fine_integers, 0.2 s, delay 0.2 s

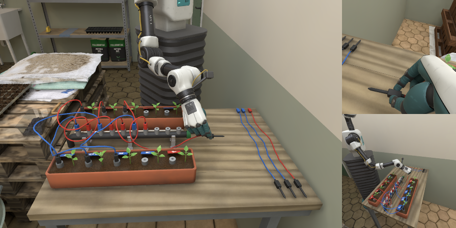R 594 -337 94, 32 37 -87, 76 -64 1, 1, tips 16 35 124, 16 57 125, 7 45 63, -10 42 56, -22 41 51. Base. Camera 1002 -859 586, -65 54 -53, 64 77 1
59402,-33739,9359,-25884,-12056,-6767,115,1555,3495,12430,1582,5739,12549,659,4480,6303,-1023,4195,5619,-2156,4106,5119,0,0,0

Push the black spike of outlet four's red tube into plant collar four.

59475,-33969,14140,-26967,-13054,-4371,0,1854,6250,11228,2081,3123,11243,655,4477,6283,-1008,4286,5524,-2131,4151,5117,9,14,2
